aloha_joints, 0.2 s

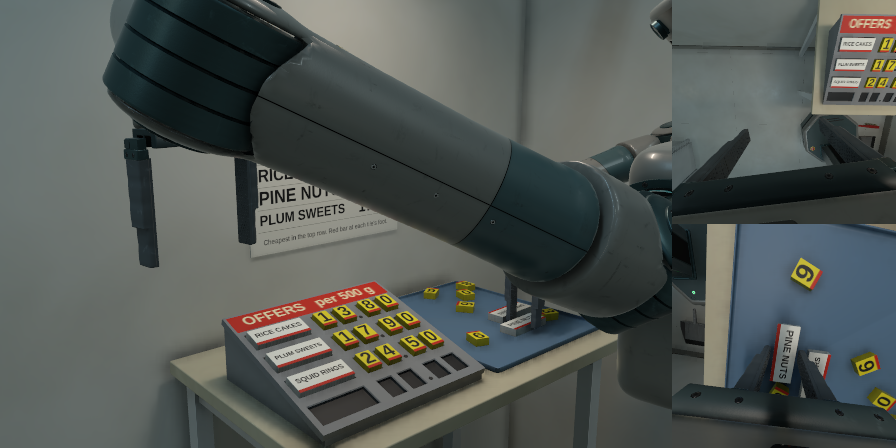R joints 106 66 -120 122 -94 73 -28, 480 -377 27, 0 -1 -100, 99 -13 0, 50. L joints 145 60 -125 105 118 -98 38, 500 417 336, 0 0 -100, 0 -100 0, 128. Torso joints 624. Base. Camera -121 850 510, 67 -72 -20, -73 -68 -2
[2.538, 1.054, -2.184, 1.828, 2.053, -1.717, 0.667, 1.00, 1.843, 1.159, -2.099, 2.138, -1.634, 1.282, -0.480, 0.39, 0.624, 0.000, 0.000, 0.000]

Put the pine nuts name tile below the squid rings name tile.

[2.538, 1.055, -2.184, 1.828, 2.053, -1.717, 0.667, 1.00, 1.839, 1.158, -2.100, 2.137, -1.639, 1.277, -0.478, 0.39, 0.624, 0.000, 0.000, 0.000]
